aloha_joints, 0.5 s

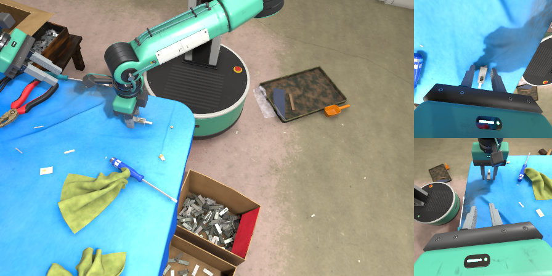R joints 84 49 -90 66 138 -77 86, 692 -290 868, -8 75 -65, 98 18 9, 30. L joints 90 -7 -110 48 103 -75 143, 700 -91 765, 0 0 -100, -100 0 0, 38. Torso joints 519. Camera 1188 130 1489, -55 -1 -84, -17 98 11
[1.563, -0.117, -1.923, 0.839, 1.802, -1.306, 2.498, 0.34, 1.466, 0.849, -1.579, 1.155, 2.404, -1.348, 1.500, 0.27, 0.519]

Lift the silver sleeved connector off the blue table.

[1.560, -0.113, -1.924, 0.847, 1.794, -1.295, 2.504, 0.00, 1.466, 0.849, -1.579, 1.154, 2.404, -1.349, 1.500, 0.27, 0.519]
